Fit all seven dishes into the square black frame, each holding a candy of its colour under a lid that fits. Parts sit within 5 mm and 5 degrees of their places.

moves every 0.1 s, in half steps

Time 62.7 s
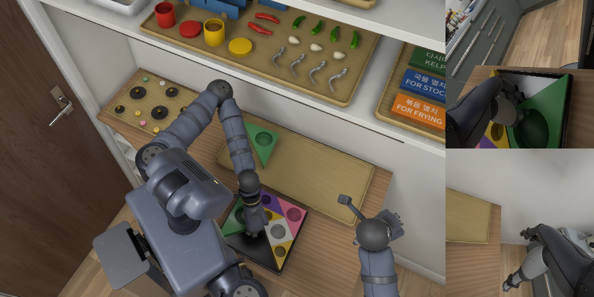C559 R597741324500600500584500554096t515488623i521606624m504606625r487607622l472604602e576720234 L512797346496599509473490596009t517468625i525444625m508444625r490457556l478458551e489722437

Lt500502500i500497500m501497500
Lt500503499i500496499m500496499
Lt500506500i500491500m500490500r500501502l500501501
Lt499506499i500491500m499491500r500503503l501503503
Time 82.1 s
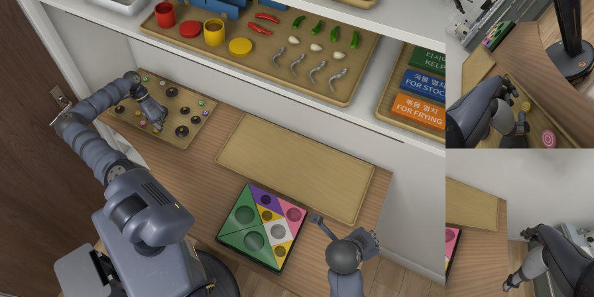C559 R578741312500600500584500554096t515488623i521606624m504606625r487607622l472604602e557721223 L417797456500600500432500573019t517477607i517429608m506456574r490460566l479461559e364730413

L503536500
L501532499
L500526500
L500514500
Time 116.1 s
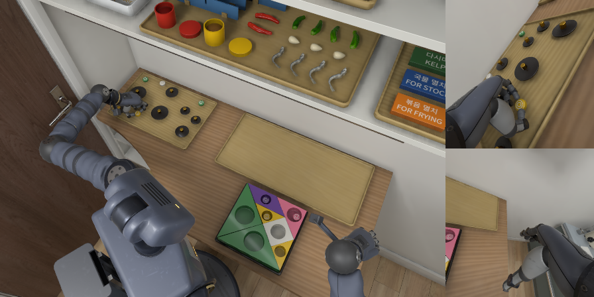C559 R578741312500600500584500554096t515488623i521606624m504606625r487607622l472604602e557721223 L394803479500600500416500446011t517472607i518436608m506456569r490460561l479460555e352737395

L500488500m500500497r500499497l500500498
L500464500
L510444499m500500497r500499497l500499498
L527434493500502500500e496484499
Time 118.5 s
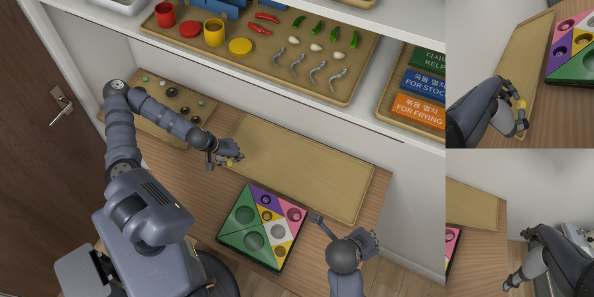C559 R578741312500600500584500554096t515488623i521606624m504606625r487607622l472604602e557721223 L498786402499600500402499478011t517472607i518436608m507455563r490458556l478459551e407718438

L568506390500508500500e660494511
L566508387500508500500
L563510387499508499500
L561508386499506499500e650516464
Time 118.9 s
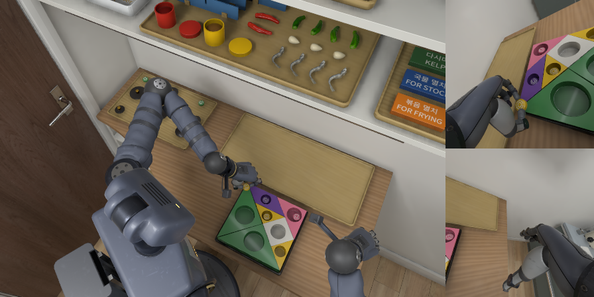C559 R578741312500600500584500554096t515488623i521606624m504606625r487607622l472604602e557721223 L513788378499600500401500484011t517472607i518436608m507455563r490458556l478459551e441719437

L560508384500506500500e649518446
L559508383500508500500e635520437
L554510381499508499500e623522423
L552510381500508500500e614522413
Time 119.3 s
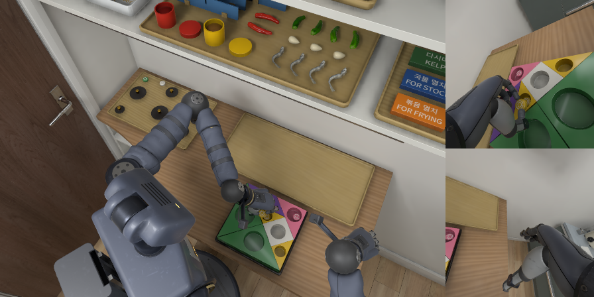C559 R578742312500600500584500554096t515488623i521606624m504606625r487607622l472604602e557721223 L525790353499600500401499489011t517472607i518436608m507455563r490458556l478459551e472723423

L550508386501508499500e599518410
L546510393500506497500e582518410
L537510407499504499500
L527508431499504499500
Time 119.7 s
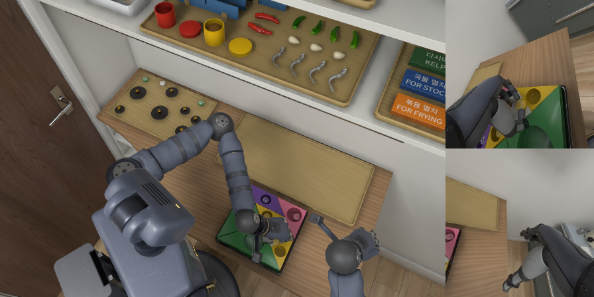C559 R578741312500600500584500554096t515488623i521606624m504606625r487607622l472604602e557721223 L536792329499600500400499494011t517472607i518436608m507455563r490458556l478459551e490727404

L516506459
hold
hold
hold
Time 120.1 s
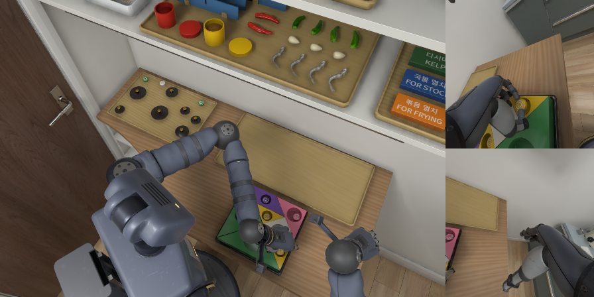C559 R578741312500600500584500554096t515488623i521606624m504606625r487607622l472604602e557721223 L538793324500600500400500495011t517472607i518436608m507455563r490458556l478459551e493729400

L500500500
L501504501
L503512503500502500500t500495497i501506498r499499499
L504518504
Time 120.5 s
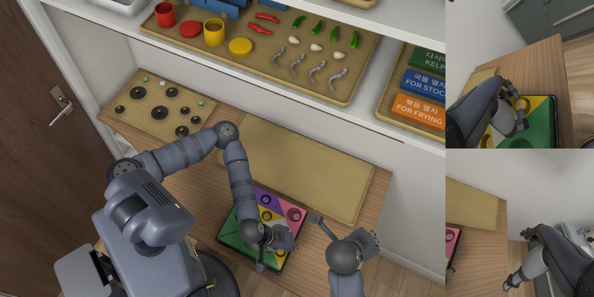C559 R578741312500600500584500554096t515488623i521606624m504606625r487607622l472604602e557721223 L538794324500600500400500495011t517472607i518436608m507455563r490458556l478458551e493730400

L501518504
L499512501
L499506499
hold
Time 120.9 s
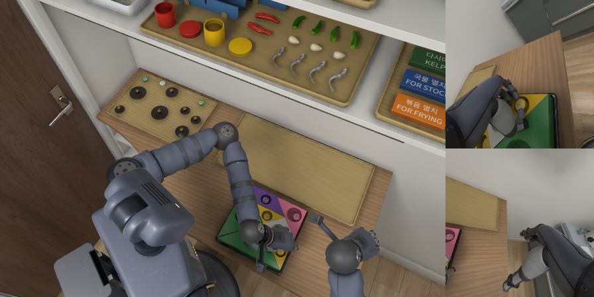C559 R578741312500600500584500554096t515488623i521606624m504606625r487607622l472604602e557721223 L538797325500600500400500495011t517471606i517435608m507455563r490457556l478458551e492731400

hold
Lt500498499i501503499
Lt500499500i500501500
Lt500502500i500498500
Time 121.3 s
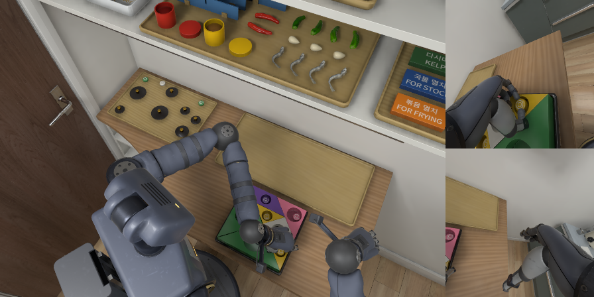C559 R578741312500600500584500554096t515488623i521606624m504606625r487607622l472604602e557721223 L538797325500600500400500495011t517472607i518435608m507455563r490457556l478458551e492731400

Lt500503500i500497500
Lt499505499i499495500
Lt499505500i499493500m500501503r500501502l500501501
Li499493500m500500506r501503503l500501503
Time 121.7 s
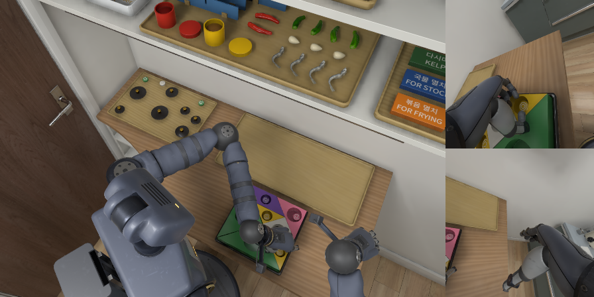C559 R578741312500600500584500554096t515488623i521606624m504606625r487607622l472604602e557721223 L538797324500600500400500495019t516477606i517431607m507456564r490458557l478459552e492732400

Lt500501500m500500506r500502506
Lm500500506r500501504l501502506
Lm500501505l501500503
L500484503t500498500i500501500m500501504r500500505l501501505
